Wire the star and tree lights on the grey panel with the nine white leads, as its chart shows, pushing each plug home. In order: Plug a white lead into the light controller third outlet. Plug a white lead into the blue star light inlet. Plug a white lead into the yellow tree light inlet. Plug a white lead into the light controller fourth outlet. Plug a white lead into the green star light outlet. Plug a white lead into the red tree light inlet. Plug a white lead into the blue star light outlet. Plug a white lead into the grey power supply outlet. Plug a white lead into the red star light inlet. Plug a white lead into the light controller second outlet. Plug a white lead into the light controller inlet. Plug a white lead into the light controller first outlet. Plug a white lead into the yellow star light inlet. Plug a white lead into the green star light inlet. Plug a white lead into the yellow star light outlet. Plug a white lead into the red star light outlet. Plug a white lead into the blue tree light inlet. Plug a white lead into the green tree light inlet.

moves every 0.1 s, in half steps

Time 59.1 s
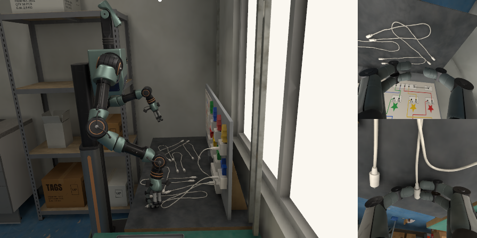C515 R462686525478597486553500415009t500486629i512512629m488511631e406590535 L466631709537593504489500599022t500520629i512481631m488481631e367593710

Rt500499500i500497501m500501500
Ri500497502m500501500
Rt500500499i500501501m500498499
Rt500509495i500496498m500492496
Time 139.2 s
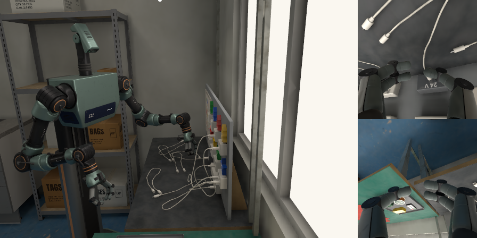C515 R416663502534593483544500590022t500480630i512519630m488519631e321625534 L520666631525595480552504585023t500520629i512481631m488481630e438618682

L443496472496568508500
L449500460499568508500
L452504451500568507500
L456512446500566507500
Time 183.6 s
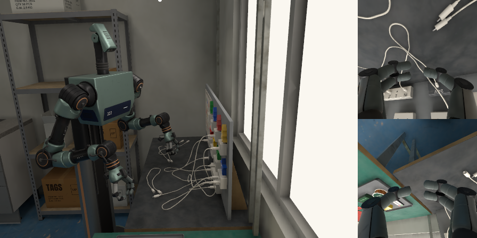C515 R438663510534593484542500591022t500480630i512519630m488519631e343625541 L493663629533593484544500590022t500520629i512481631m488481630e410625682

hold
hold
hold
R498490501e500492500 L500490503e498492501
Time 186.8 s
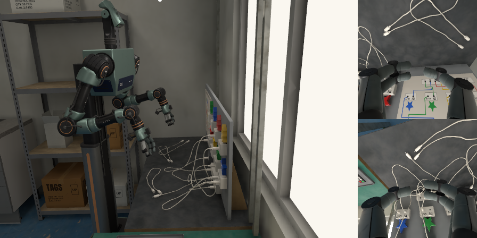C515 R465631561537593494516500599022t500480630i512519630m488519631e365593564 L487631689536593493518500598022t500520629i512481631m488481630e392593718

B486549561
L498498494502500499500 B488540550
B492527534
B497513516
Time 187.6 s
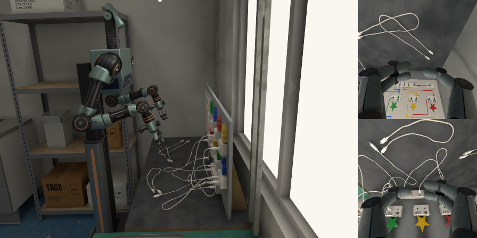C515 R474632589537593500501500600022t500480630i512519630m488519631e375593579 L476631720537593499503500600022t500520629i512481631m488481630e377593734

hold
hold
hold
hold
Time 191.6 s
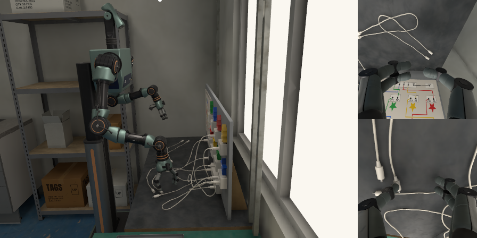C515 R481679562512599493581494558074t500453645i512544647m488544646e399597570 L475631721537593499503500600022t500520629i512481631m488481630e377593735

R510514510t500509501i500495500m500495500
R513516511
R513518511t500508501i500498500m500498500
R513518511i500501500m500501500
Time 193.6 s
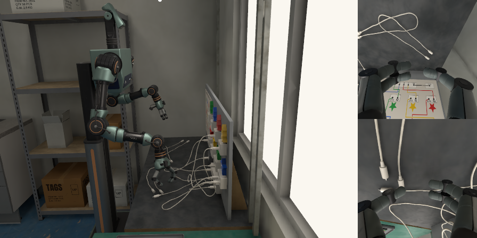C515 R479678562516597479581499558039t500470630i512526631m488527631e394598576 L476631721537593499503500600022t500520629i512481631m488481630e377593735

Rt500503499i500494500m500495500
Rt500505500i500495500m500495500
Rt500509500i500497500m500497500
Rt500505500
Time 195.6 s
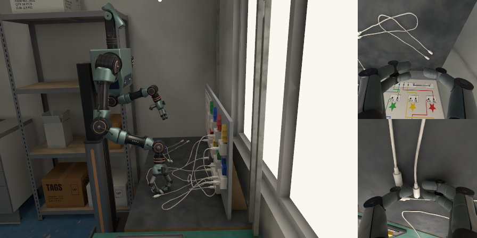C515 R472685557501596471586514550014t500484629i512515629m488516631e398599578 L476631721537593499503500600022t500520629i512481631m488481630e377593735

Rt500504500i500497502m500495500
Ri500497502m500495500
Rt500503500i500497502m500495500
Rt500497500i500497501m500495500
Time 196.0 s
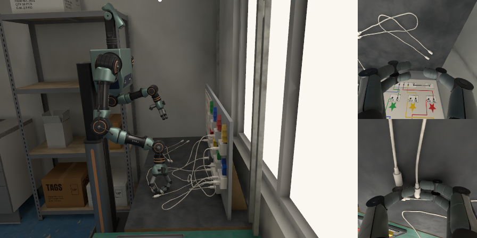C515 R472685556501596471586514550007t500487630i512512630m488511631e398599578 L476631721537593499503500600022t500520629i512481631m488481630e377593735

Rt500497500i500496501m500499500
Ri500496501m500500499
Ri500496501
Ri500497501
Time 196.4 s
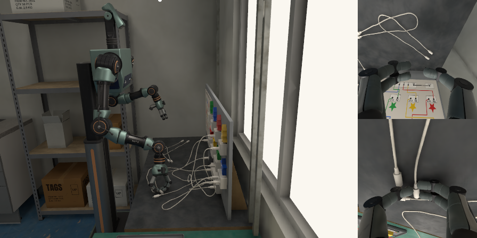C515 R472685556501596471586514550008t500484630i512507629m488510631e398599578 L476631721537593499503500600022t500520629i512481631m488481630e377593735

Rt500502500i500501501m500499500
Rt500505498i500500499m500497499
R496494501i500501500
R497486500t500505498i500499500m500497499
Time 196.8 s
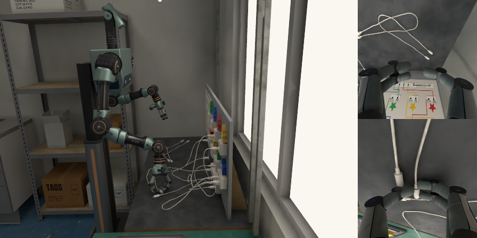C515 R472685556501596471586515550006t500486629i512507629m488510631e398599578 L476631721537593499503500600022t500520629i512481631m488481630e377593735

R498472501i500497499m500496498
R498464501i500496498m500495497
R500460500t500505497
R499462498t500506496m500494497
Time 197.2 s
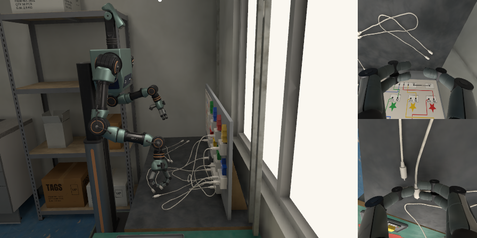C515 R472679557501596471586514550005t500486630i512507630m488510631e395598576 L476631721537593499503500600022t500520629i512481631m488481630e377593735

R499474498t500507496i500495498
hold
hold
Rt500508495i500494497m500492496
R497498502
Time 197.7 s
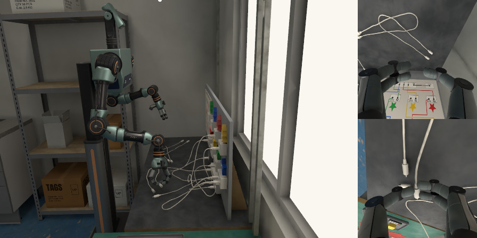C515 R472676556501596471586515550005t500486630i512507630m488510631e395598575 L476631721537593499503500600022t500520629i512481631m488481630e377593735

R472494503500496500500t500509495i500493497m500491496
R444488504500492500500
R422478512498476501500t500511494i500492496m500490495
R422472524498458504500
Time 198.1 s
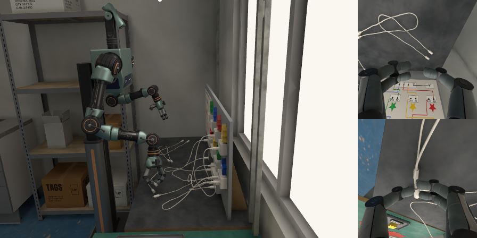C515 R465674557502596471583515553005t500486630i512507631m488510631e385595573 L476631721537593499503500600022t500520629i512481631m488481630e377593735

R476476539496444505500t500512493i500491495m500489494
R548486549496436505500
R595492553495430504500t500513491i500490494m500488493
R604496548494432505500t500514491
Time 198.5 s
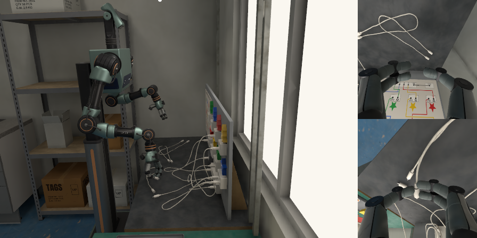C515 R467670567513595471549519585005t500486630i512507631m488510632e383597581 L475631721537593499503500600022t500520629i512481631m488481630e377593735

R603498544494434505500
R601498541495438504500t500515490i500489493m500487492
R602500535497450502500
R603502527497466500500t500516490i500488493m500486492
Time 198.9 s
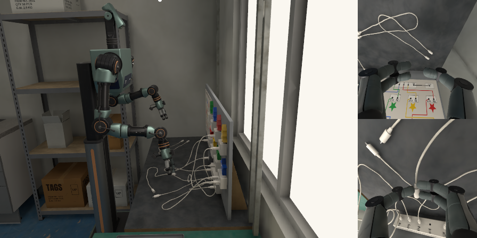C515 R489670575521594475510523597005t500486630i512507631m488510632e398601590 L476631721537593499503500600022t500520629i512481631m488481630e377593735

R611506521499482498500t500516489
R608508513t500517489i500487492m500485491
R611510507500498500500t500517488
R603512500t500518488i500486491m500484490
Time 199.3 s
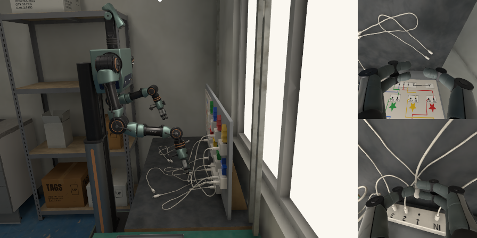C515 R512672578523594476502524597005t500487630i512507631m488510632e420601594 L476631721537593499503500600022t500520629i512481631m488481630e377593735

R588510499t500518487
R566508499
R537504500t500519486i500485490m500483489
hold
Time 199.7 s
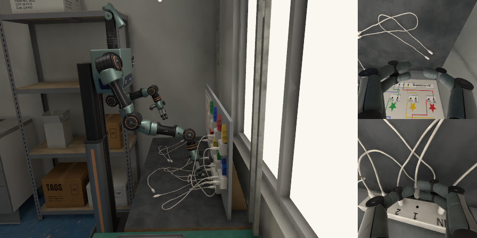C515 R527675577523594476502524597004t500487630i512507631m488510632e436597594 L476631721537593499503500600022t500520629i512481631m488481630e377593735

hold
Rt500517489i500487492m500485491
hold
hold
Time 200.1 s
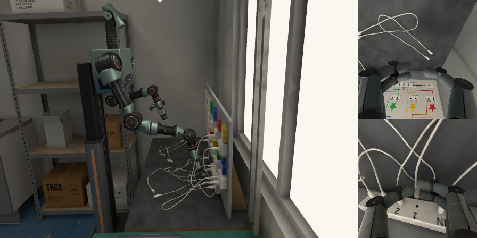C515 R527674578523594476502524597004t500487631i512507631m488510632e436597594 L476631721537593499503500600022t500520629i512481631m488481630e377593735

R513496498
R528496497500502500500
R535494497
R526498499
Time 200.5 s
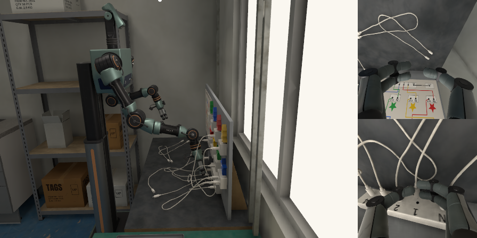C515 R531674577523594476503524597004t500487631i512507631m488510632e442595594 L476631721537593499503500600022t500520629i512481631m488481630e377593735

R519496499
R512498499
R510496500
R510496500
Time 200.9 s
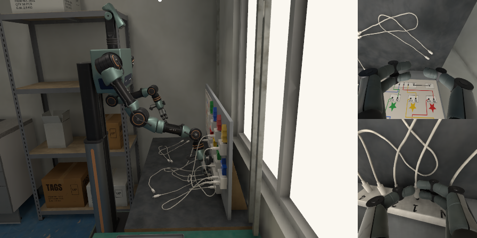C515 R535674577523594476503524597004t500487631i512507631m488510632e446592594 L476631721537593499503500600022t500520629i512481631m488481630e377593735

R513496501
R517496500t500518487i500486491m500484490
R520494500t500519486i500485490m500482489
R522494499t500521484i500483488m500481488
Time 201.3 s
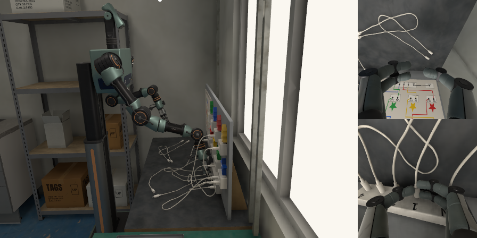C515 R536674577522594476503524597004t500487631i512507632m488510632e449591594 L475631721537593499503500600022t500520629i512481631m488481630e377593735

R522492499t500522483i500482488m500480487
R520492500
R517492500
hold
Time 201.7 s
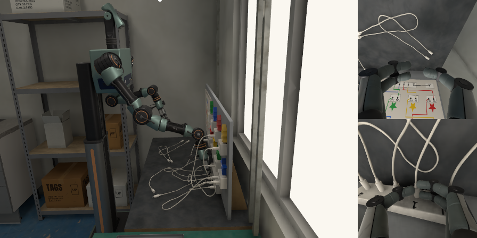C515 R537674577522595476503524597004t500487631i512507632m488510632e451590594 L475631721537593499503500600022t500520629i512481631m488481630e377593735

hold
hold
R507496500
R499498498
R494498499
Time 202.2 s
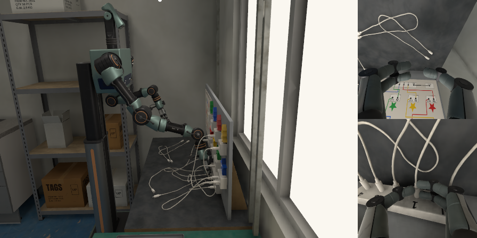C515 R537674577523594476503524597004t500487631i512507632m488510632e450590594 L475631721537593499503500600022t500520629i512481631m488481630e377593735

R494500499
R493500500t500521484i500483488m500481487
Rt500518487i500486490m500483490
hold
Rt500520485i500484489m500482488
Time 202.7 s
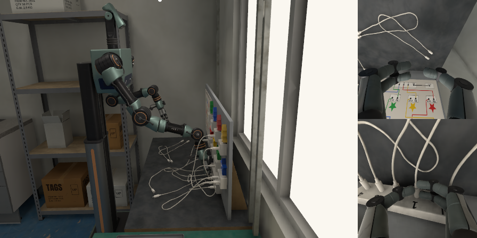C515 R537674577523594476503524597004t500487631i512507632m488510632e448591594 L476631721537593499503500600022t500520629i512481631m488481630e377593735

R494500499t500522482i500482487m500480486
R497498500
R499498498t500522483m500480487
Rt500516488i500489491m500486490
Rt500504495i500502497m500499496
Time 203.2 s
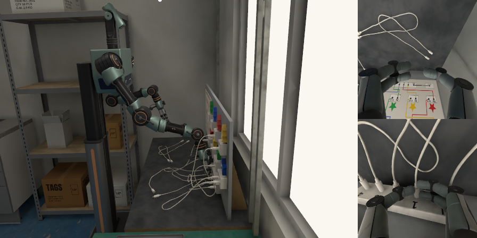C515 R537674577523594476503524597004t500487631i512507632m488510632e449591594 L476631721537593499503500600022t500520629i512481631m488481630e377593735

Rt500494499i500511499m500508498
Rt500492500i500513499m500509498
Rt500491502i500512501m500509500
Rt500496500i500505500m500504500
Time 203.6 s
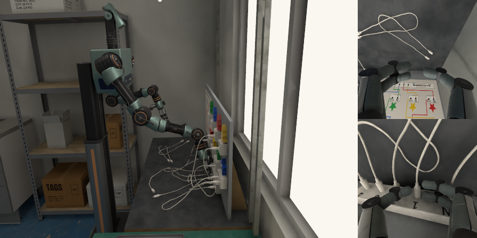C515 R537674577523594476503524597020t500480630i512518630m488518630e449591594 L476631721537593499503500600022t500520629i512481631m488481630e377593735

Ri500501500
R498498501t500501499m500501501
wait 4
Rm500502501
R497500502
hold
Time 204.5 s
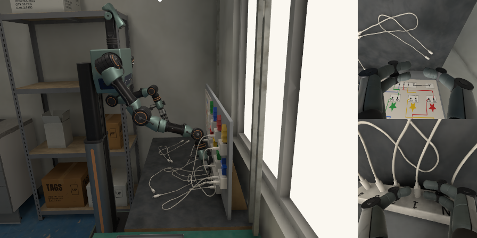C515 R537674577523594476503524597021t500480629i512519630m488518631e449591594 L476631721537593499503500600022t500520629i512481631m488481630e377593735

hold
hold
R479484505
R456470507
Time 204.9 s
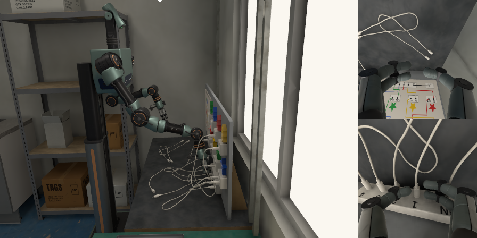C515 R535672577523594476503524597022t500480629i512519630m488519631e447592594 L476631721537593499503500600022t500520629i512481631m488481630e377593735

R426466507m500501500
R407468505m500500499
R394476503500502500500m500499499
R388480502500506500500
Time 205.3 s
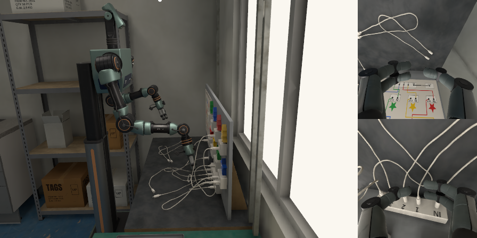C515 R516667579523594476503524597022t500480629i512519630m488519631e426600594 L476631721537593499503500600022t500520629i512481631m488481630e377593735

R388486499504520499500
R389488496507534500500
R390490491510550497500
R391492485512558496500
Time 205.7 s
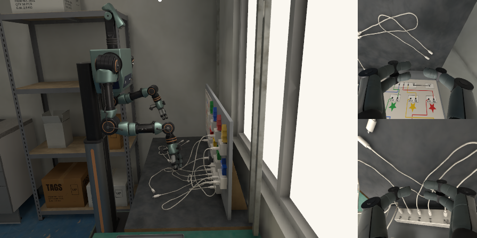C515 R496665578519595476525519595022t500480629i512519630m488519630e405602593 L476631721537593499503500600022t500520629i512481631m488481630e377593735

R390496478513562493500
R393502471513566493500
R396506459511568492500
R402508450510566490500
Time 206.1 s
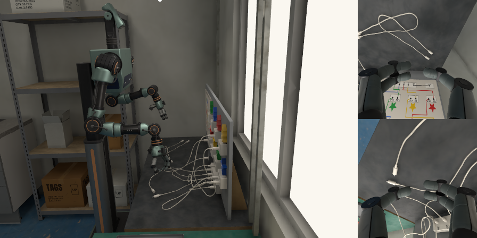C515 R471665571513596477570508571022t500480629i512519630m488519630e387599584 L476631721537593499503500600022t500520629i512481631m488481630e377593735

R423518437507558490500
R445528431506550491500
R469542446505538494500
R487546475502524496500
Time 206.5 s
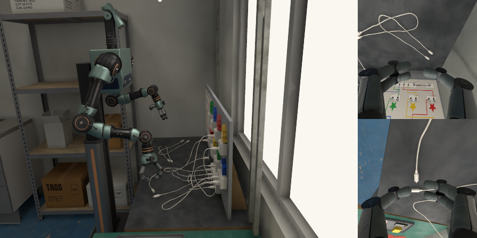C515 R461672560511597477589501546022t500480629i512519630m488519630e379591569 L475631721537593499503500600022t500520629i512481631m488481630e377593735

R498532494500512497500
hold
hold
hold
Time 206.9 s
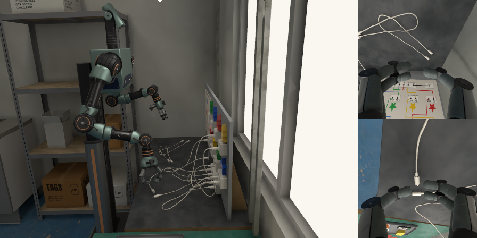C515 R461675560511597477590500543022t500480629i512519630m488519630e380592570 L476631721537593499503500600022t500520629i512481631m488481630e377593735

R499520498
R500540497
R500548497
R502542499
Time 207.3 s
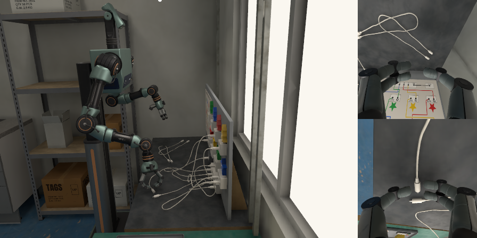C515 R461682559511597477590500543022t500480629i512519630m488519630e382594573 L476631721537593499503500600022t500520629i512481631m488481630e377593735

R500530500
R498518501
R497508500
hold
R497502500
